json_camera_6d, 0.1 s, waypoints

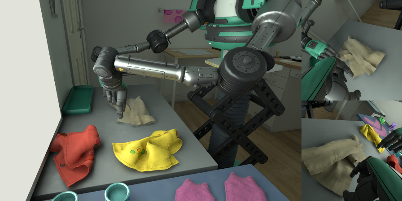R -172 0 851, -2 92 39, 62 32 -72, 21, tips 15 22 125, 15 72 126, 6 44 74, -10 41 66, -21 39 59. L -101 39 649, -2 92 39, -1 39 -92, 22, tips 15 -21 124, 15 -72 125, 6 -43 74, -10 -40 66, -22 -39 60. Base. Camera 1089, 2 -92 -39
{"right": {"position": [-0.172, 0.000, 0.851], "rotation": [0.786, -0.227, 0.575, 0.618, 0.322, -0.718], "gripper": 0.021, "thumb": [0.015, 0.022, 0.125], "index": [0.015, 0.072, 0.126], "middle": [0.006, 0.044, 0.074], "ring": [-0.010, 0.041, 0.066], "little": [-0.021, 0.039, 0.059]}, "left": {"position": [-0.101, 0.039, 0.649], "rotation": [1.000, 0.022, -0.002, -0.010, 0.391, -0.920], "gripper": 0.022, "thumb": [0.015, -0.021, 0.124], "index": [0.015, -0.072, 0.125], "middle": [0.006, -0.043, 0.074], "ring": [-0.010, -0.040, 0.066], "little": [-0.022, -0.039, 0.060]}, "base": [0.000, 0.000, 0.000]}

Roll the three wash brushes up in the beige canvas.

{"right": {"position": [-0.169, 0.008, 0.850], "rotation": [0.791, -0.224, 0.570, 0.612, 0.324, -0.722], "gripper": 0.021, "thumb": [0.015, 0.022, 0.124], "index": [0.015, 0.072, 0.126], "middle": [0.006, 0.043, 0.075], "ring": [-0.010, 0.040, 0.067], "little": [-0.021, 0.039, 0.059]}, "left": {"position": [-0.101, 0.040, 0.649], "rotation": [1.000, 0.014, 0.008, 0.002, 0.388, -0.922], "gripper": 0.021, "thumb": [0.015, -0.021, 0.124], "index": [0.015, -0.073, 0.125], "middle": [0.006, -0.043, 0.073], "ring": [-0.010, -0.040, 0.066], "little": [-0.021, -0.039, 0.060]}, "base": [0.000, 0.000, 0.000]}
